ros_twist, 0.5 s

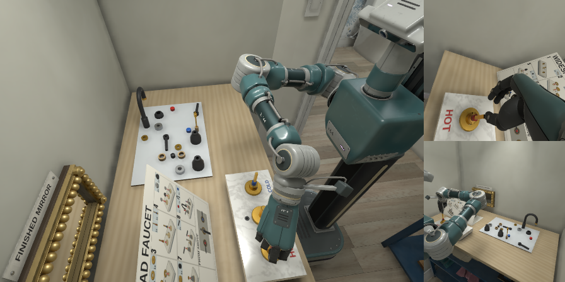R 402 305 157, 1 1 -100, 45 90 1, 22, tips 15 28 125, 24 64 126, 7 65 125, -10 40 66, -21 39 59. Base. Camera 566 456 717, -7 -67 -74, -99 12 -2

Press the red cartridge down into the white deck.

twist: {linear: {x: 0.002, y: 0.007, z: 0.000}, angular: {x: 0.00, y: 0.00, z: 0.00}}
gripper: {position: 0.022}
thumb: {thumb_x: 0.000, thumb_y: 0.003, thumb_z: 0.000}
index: {index_x: 0.000, index_y: 0.000, index_z: 0.000}
middle: {middle_x: 0.000, middle_y: 0.000, middle_z: 0.000}
ring: {ring_x: 0.000, ring_y: 0.000, ring_z: 0.000}
little: {little_x: 0.000, little_y: 0.000, little_z: 0.000}
cmd_vel: {linear: {x: 0.000, y: 0.000}, angular: {z: 0.000}}
